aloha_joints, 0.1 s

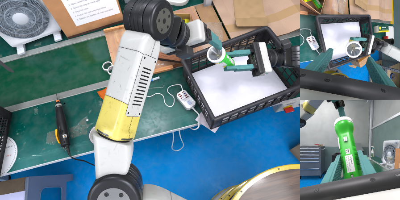R joints 27 62 30 95 73 73 16, 647 61 284, 8 97 22, 96 -13 24, 38. L joints -122 -65 -67 87 -54 87 -154, 618 169 432, 20 -53 -82, -29 -84 46, 84. Camera 234 335 976, 45 2 -89, -22 -97 -13
[-2.128, -1.129, -1.174, 1.526, -0.940, 1.525, -2.685, 0.76, 0.471, 1.079, 0.530, 1.663, 1.267, 1.275, 0.277, 0.35]

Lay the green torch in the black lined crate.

[-2.042, -1.149, -1.149, 1.557, -0.914, 1.475, -2.599, 0.84, 0.449, 1.045, 0.471, 1.644, 1.209, 1.240, 0.346, 0.26]
